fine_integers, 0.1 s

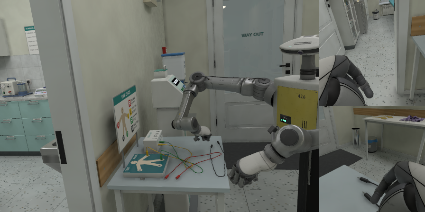R 377 -447 77, -11 -56 -82, -99 16 3, 11, tips 17 32 122, 18 70 124, 7 47 80, -11 44 71. L 601 206 185, -9 -42 -90, -97 22 0, 10, tips 17 -32 123, 18 -70 124, 7 -47 80, -11 -43 71. Base. Camera 1110 829 652, -34 -91 -23, -93 37 -8
37705,-44688,7725,17051,-19891,5029,1063,1656,3164,12224,1786,6992,12364,683,4701,7976,-1088,4357,7116,60075,20613,18516,17262,-21661,3911,1012,1658,-3199,12266,1791,-6978,12396,688,-4684,7990,-1088,-4344,7112,0,0,0

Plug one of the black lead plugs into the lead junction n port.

33426,-42760,6462,14802,-21370,4526,1073,1669,3158,12223,1780,6957,12352,674,4672,7952,-1087,4357,7126,60102,20604,18497,17267,-21663,3902,999,1666,-3164,12268,1789,-6897,12378,681,-4733,8002,-1093,-4407,7031,3,7,1
